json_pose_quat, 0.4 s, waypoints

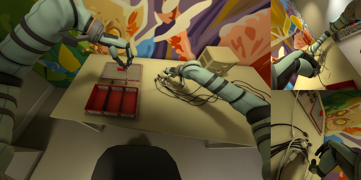R 629 -219 54, 38 -28 -88, 59 81 0, 6, tips 15 26 90, 15 53 91, 5 36 63. L 437 46 305, -22 -20 -96, -27 95 -13, 0, tips 9 -36 103, 17 -43 103, 3 -47 106. Base. Head 2 44. Camera 188 2 532, 55 2 -84, 3 -100 -1
{"right": {"position": [0.629, -0.219, 0.054], "rotation": [0.232, 0.301, 0.922, -0.075], "gripper": 0.006, "thumb": [0.015, 0.026, 0.090], "index": [0.015, 0.053, 0.091], "middle": [0.005, 0.036, 0.063]}, "left": {"position": [0.437, 0.046, 0.305], "rotation": [0.123, 0.128, -0.981, 0.083], "gripper": 0.000, "thumb": [0.009, -0.036, 0.103], "index": [0.017, -0.043, 0.103], "middle": [0.003, -0.047, 0.106]}, "base": [0.000, 0.000, 0.000], "head": [0.028, 0.768]}

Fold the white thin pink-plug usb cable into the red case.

{"right": {"position": [0.629, -0.221, 0.054], "thumb": [0.015, 0.025, 0.090], "middle": [0.005, 0.037, 0.062]}, "left": {"position": [0.438, 0.045, 0.305], "thumb": [0.009, -0.037, 0.103], "index": [0.018, -0.042, 0.103], "middle": [0.004, -0.046, 0.105]}, "head": [0.026, 0.766]}
